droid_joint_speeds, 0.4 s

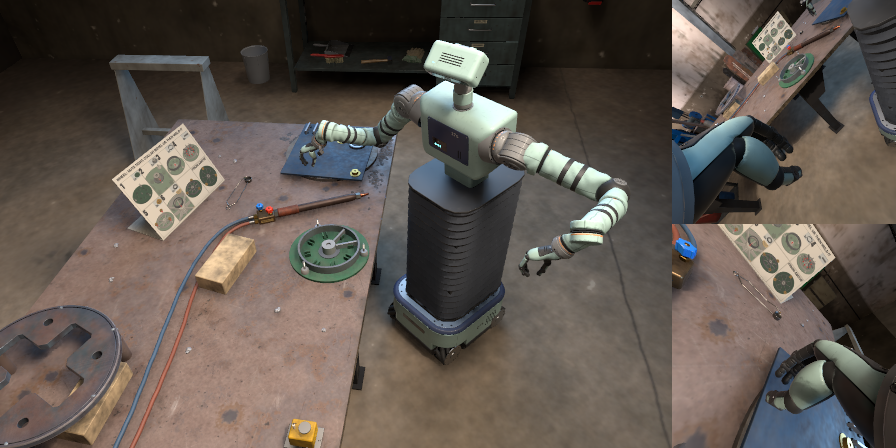R joints 1 35 25 121 53 -126 93, 356 -525 108, -3 -2 -100, 47 -88 1, 20, tips 12 23 105, 18 56 105, 3 55 105. L joints -32 74 51 102 145 -99 -26, 299 519 243, 0 0 -100, -64 77 0, 19, tips 13 -24 104, 18 -56 106, 3 -55 105. Torso joints 230. Base. Camera 1301 1000 1361, -42 -61 -67, -79 62 -7

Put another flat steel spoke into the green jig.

[-0.61, 0.16, 0.58, -0.14, 0.18, 0.80, -0.75, 0.75, 0.000, 0.000, 0.000, 0.000, 0.000, 0.000, 0.000, 0.000, 0.000, 0.00, 0.00, 0.00, 0.00, 0.00, 0.00, 0.00, 0.76, 0.000, 0.000, 0.000, 0.000, 0.000, 0.000, 0.000, 0.000, 0.000, 0.000, 0.000, 0.000, 0.000]
